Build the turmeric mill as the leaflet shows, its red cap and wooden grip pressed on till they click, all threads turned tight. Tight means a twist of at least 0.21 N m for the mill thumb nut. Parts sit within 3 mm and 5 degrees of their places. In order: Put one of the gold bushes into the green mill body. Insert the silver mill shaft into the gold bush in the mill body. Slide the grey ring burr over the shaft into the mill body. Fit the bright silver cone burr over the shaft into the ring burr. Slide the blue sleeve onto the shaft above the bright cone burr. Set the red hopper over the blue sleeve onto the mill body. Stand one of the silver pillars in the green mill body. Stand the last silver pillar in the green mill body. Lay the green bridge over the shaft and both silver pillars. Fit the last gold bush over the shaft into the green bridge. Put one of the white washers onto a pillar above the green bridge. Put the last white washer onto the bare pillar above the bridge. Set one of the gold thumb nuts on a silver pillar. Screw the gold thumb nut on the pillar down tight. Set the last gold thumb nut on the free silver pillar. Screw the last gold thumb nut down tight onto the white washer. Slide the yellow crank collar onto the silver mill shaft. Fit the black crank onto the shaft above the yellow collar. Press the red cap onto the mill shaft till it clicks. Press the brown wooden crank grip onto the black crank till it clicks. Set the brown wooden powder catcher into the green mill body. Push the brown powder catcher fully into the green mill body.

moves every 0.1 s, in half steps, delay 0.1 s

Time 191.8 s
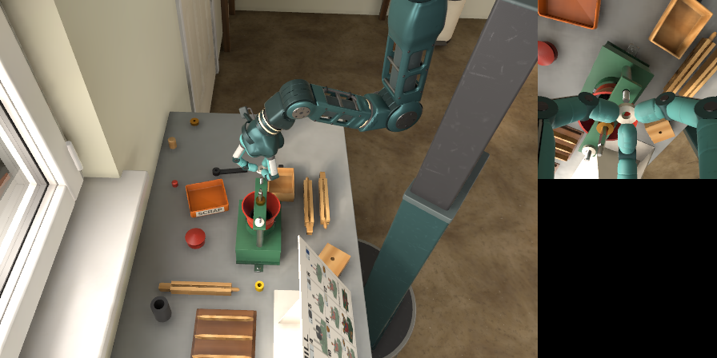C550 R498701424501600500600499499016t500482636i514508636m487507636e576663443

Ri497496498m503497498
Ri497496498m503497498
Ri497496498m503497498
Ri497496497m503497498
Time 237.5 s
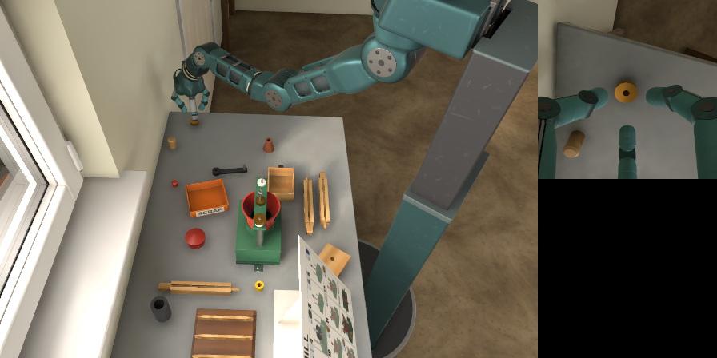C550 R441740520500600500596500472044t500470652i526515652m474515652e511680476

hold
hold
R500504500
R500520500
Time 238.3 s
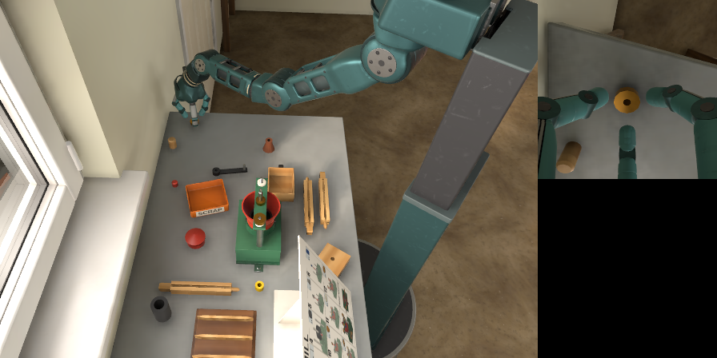C550 R441748520500600501596500472044t500470652i526515652m474515652e511679476

R502524501
R502516501
hold
hold
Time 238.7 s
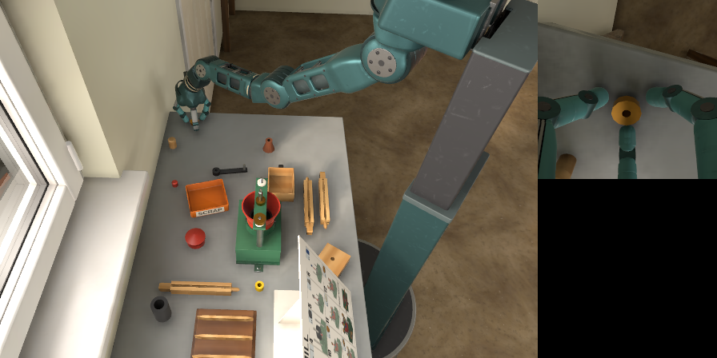C550 R441751520500600501596500472044t500470652i526515652m474515652e510678477

hold
Rt500504500i496498500m503498500
hold
Rt500504500i496498500
Rt500504500i496498500m503498500
Rt500504500i496498500
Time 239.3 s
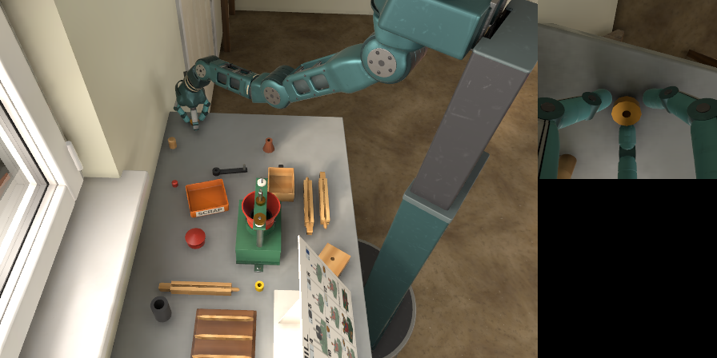C550 R441751520500600501596500472036t500474652i522513652m477513652e510678477

Rt500504500i496498500m503498500
Rt500504500i496498500m503498500
Rt500504500i496498500
Rt500505500i496498500m503498500
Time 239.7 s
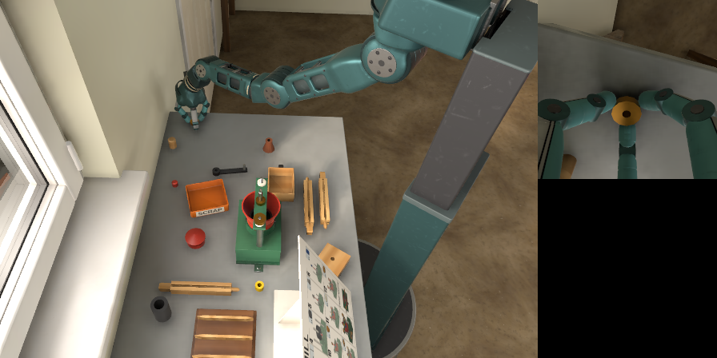C550 R441751520500600501596500472027t500479653i518511653m480511652e510678477

Rt500501500i499499500m500500501
Rt500504498i494497497m505497498
Rt500508496i489494494m511494495
Rt500511495i486492493m514492493
hold
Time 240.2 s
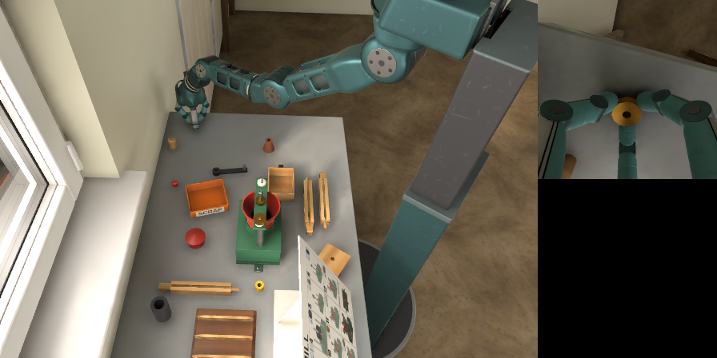C550 R441751520500600501596500472024t500481652i517510652m481511652e510678477

R500500500
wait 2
R500496500
R500488500e500486500
R500472500e499470502
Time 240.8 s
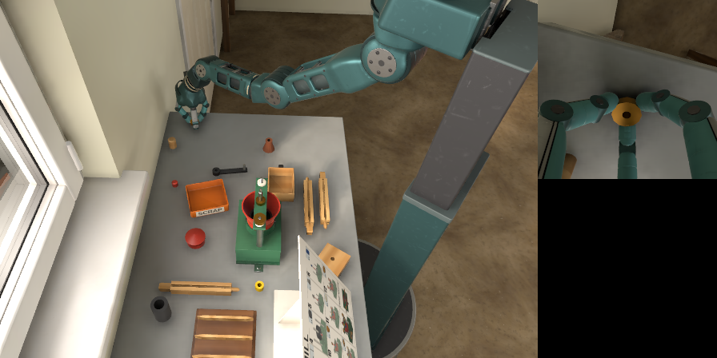C550 R441750520500600501596500472023t500481652i517510652m481511652e510678477

R500458500e500456500
R500448500e501456498
R500442500e503458499
R500448500e503460499
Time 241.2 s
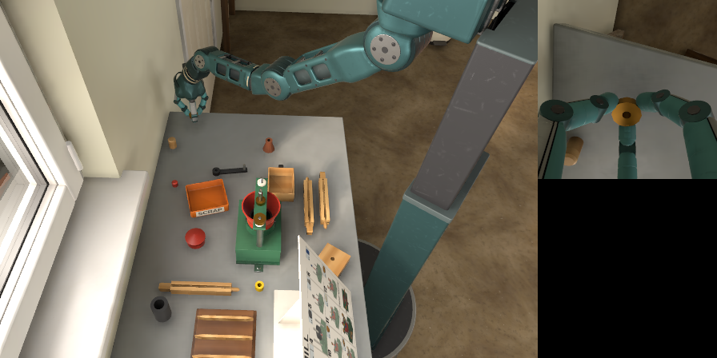C550 R441740520500600501596500472023t500481652i517510652m481511652e510669477

R501458498e500458500
R500458500e500456500
R500454500e500456500
R500454500e500456500
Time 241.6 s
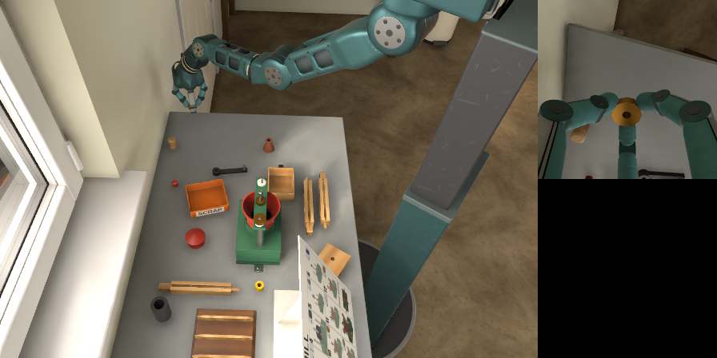C550 R441731520500600501596500472023t500481652i517510652m481511652e510660477

R500458500e500456500
R500460500e499456502
R500458500e499456502
R500458500e500454500
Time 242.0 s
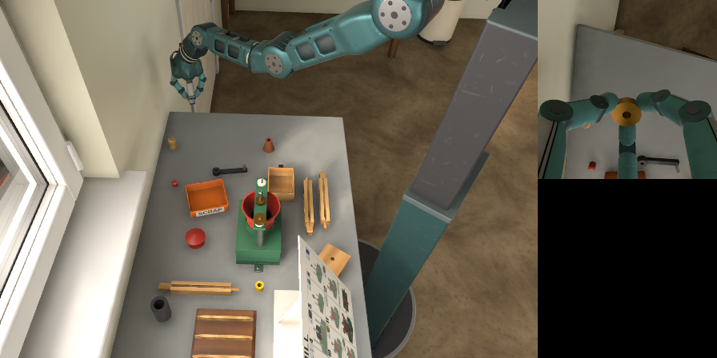C550 R441722520500600501596500472023t500481652i517510652m481511652e510651477

R500462500e499452502
R500474500e497458503
R500488500e497478501
Re500496500
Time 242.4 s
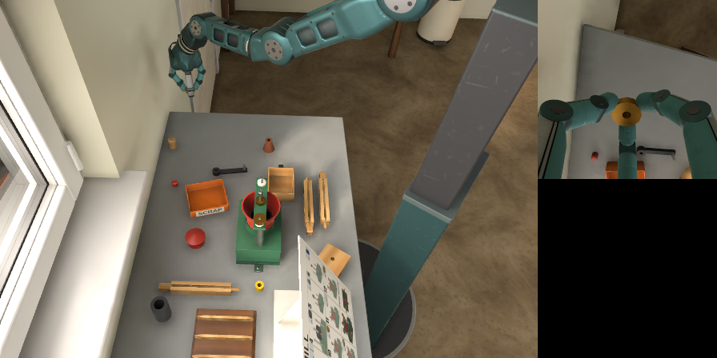C550 R441716520500600501596500472023t500481652i517510652m482511652e510643477

hold
R500498500
hold
Ri488494494
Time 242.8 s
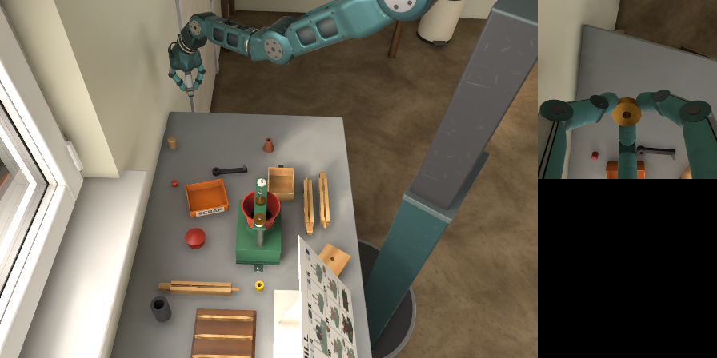C550 R441717520500600501596500472023t500481652i517510652m481511652e510644477

B493500501
B482500503
B469500505
B457500507
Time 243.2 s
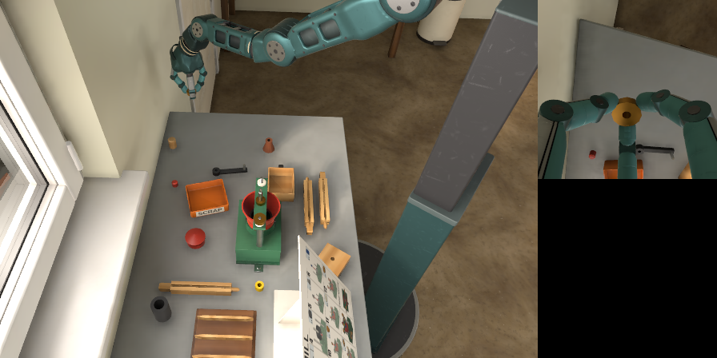C550 R444717516500600500596500473023t500481652i517510652m482511652e515644473

B447500508
B439499509
B434499510
B432499510
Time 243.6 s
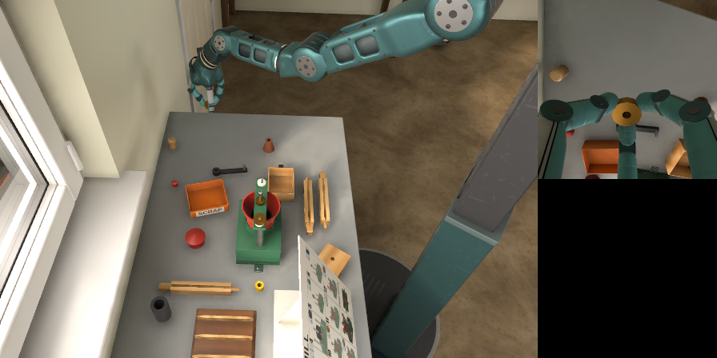C550 R462716498500600501597500475023t500481652i517510652m482511652e533644457

B434499509
B437499509
B443500507
B452500506
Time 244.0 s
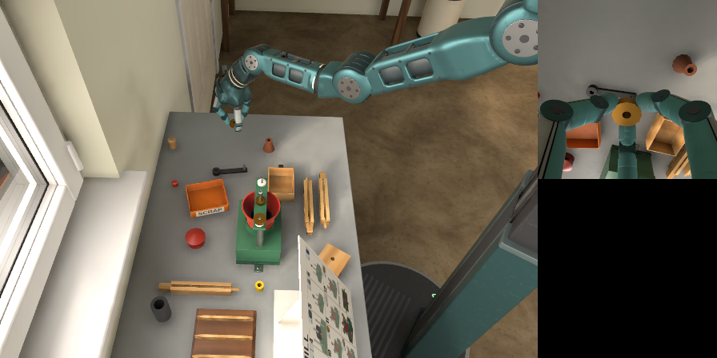C550 R482716479500600501598500478023t500481652i517510652m482511652e554644441

B464500506
B476500505
hold
hold
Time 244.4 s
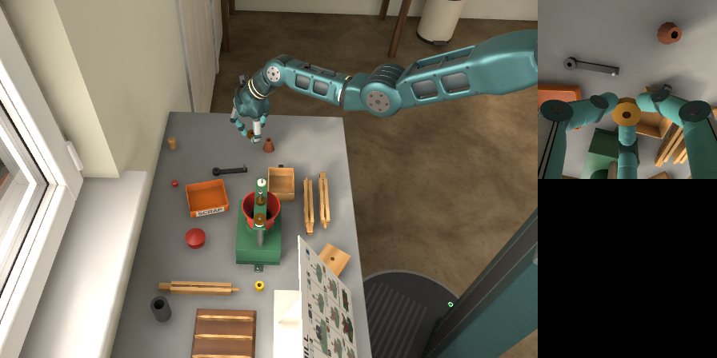C550 R491716472499600501598501479023t500481652i517510652m482511652e563644434

hold
R498498492500492500500 B499500500
R505486478500482500500
R512478461500472500500
